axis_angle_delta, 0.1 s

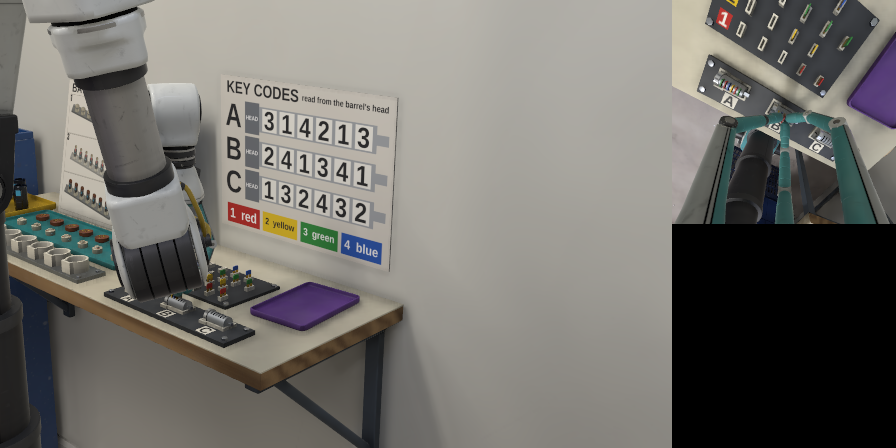R 377 29 44, 0 0 -100, -6 -100 0, 5, tips 0 -9 199, 7 6 198, -7 6 199. Camera -488 -880 524, 79 55 -28, 58 -82 3

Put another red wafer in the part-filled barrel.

position: 1.3 0.3 0.6; gripper: 1.4; thumb: 0.0 -0.6 0.0; index: 0.5 0.2 0.1; middle: -0.5 0.2 0.0
